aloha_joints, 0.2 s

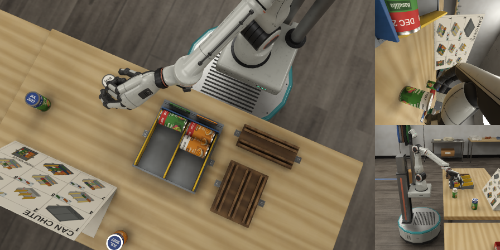R joints 27 -10 130 -103 34 30, 469 -391 117, -15 -85 -50, 98 -17 1, 72, tips 21 19 177, 34 113 179, 9 113 178, -14 57 94, -31 56 85. Torso joints 338. Base. Camera 669 -35 1220, -15 -6 -99, -40 92 1
[0.471, -0.183, 2.262, -1.792, 0.586, 0.518, 0.53, 0.021, 0.019, 0.177, 0.034, 0.113, 0.179, 0.009, 0.113, 0.178, -0.014, 0.057, 0.094, -0.031, 0.056, 0.085, 0.338, 0.000, 0.000, 0.000]

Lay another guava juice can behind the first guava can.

[0.502, -0.125, 2.295, -1.978, 0.573, 0.717, 0.46, 0.021, 0.024, 0.177, 0.034, 0.107, 0.179, 0.009, 0.108, 0.178, -0.014, 0.057, 0.093, -0.030, 0.056, 0.085, 0.338, 0.000, 0.000, 0.000]
